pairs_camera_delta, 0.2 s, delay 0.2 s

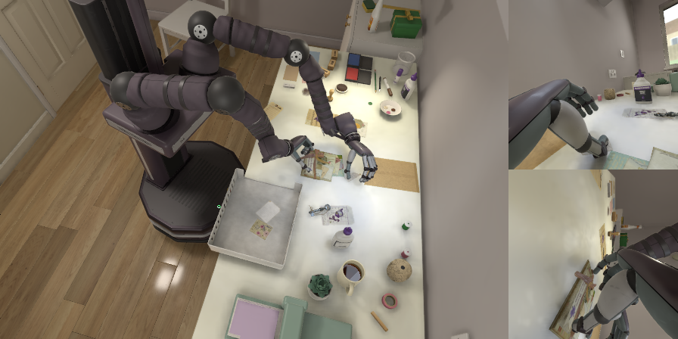R 229 -46 1353, 70 51 50, 21 -81 54, 65, tips 15 -13 139, 15 97 141, 7 35 80, -9 32 70, -22 31 63. L 404 32 1299, -12 99 6, -54 -12 84, 51, tips 15 -8 137, 21 -75 141, 4 -75 141, -12 -75 136, -28 -77 121. Camera 1131, 0 -55 -83

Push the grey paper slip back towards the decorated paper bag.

R: position x=+0 y=+0 z=+0 thumb thumb_x=+0 thumb_y=+0 thumb_z=+0 index index_x=+0 index_y=+0 index_z=+0 middle middle_x=+0 middle_y=+0 middle_z=+0 little little_x=+0 little_y=+0 little_z=+0 | L: position x=-1 y=+1 z=+4 rotation rx=+0.3 ry=+0.1 rz=+0.1 grip=+9 thumb thumb_x=-3 thumb_y=+9 thumb_z=-1 index index_x=+0 index_y=+0 index_z=+0 middle middle_x=+0 middle_y=+0 middle_z=+0 ring ring_x=+0 ring_y=+0 ring_z=+0 little little_x=+0 little_y=+0 little_z=+0
